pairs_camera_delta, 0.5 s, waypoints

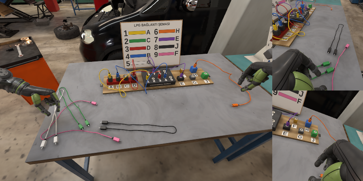R 425 -21 496, -17 66 73, 24 -69 68, 12, tips 15 28 124, 15 66 125, 6 44 74, -10 40 66, -21 39 60. L -366 90 544, 36 92 18, -82 40 -40, 11, tips 15 -28 124, 15 -65 126, 6 -43 74, -10 -40 66, -21 -39 59. Base. Head 4 45. Camera 1375, 0 -70 -71

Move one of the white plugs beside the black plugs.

R: rotation rx=+0.2 ry=+0.1 rz=-0.1 grip=-1 thumb thumb_x=+0 thumb_y=+0 thumb_z=+0 index index_x=-1 index_y=+1 index_z=+0 middle middle_x=+0 middle_y=+0 middle_z=+0 ring ring_x=+0 ring_y=+1 ring_z=+0 little little_x=+0 little_y=+0 little_z=+0 | L: position x=-46 y=+58 z=-20 rotation rx=-0.8 ry=+15.0 rz=+15.3 grip=-1 thumb thumb_x=+0 thumb_y=+0 thumb_z=+0 index index_x=+0 index_y=+0 index_z=+0 middle middle_x=+0 middle_y=+0 middle_z=-1 ring ring_x=+0 ring_y=+0 ring_z=+0 little little_x=+0 little_y=-1 little_z=+0 | base forward=+0 left=+0 turn_left=+0.0 | head pan=-0.1 tilt=+0.0
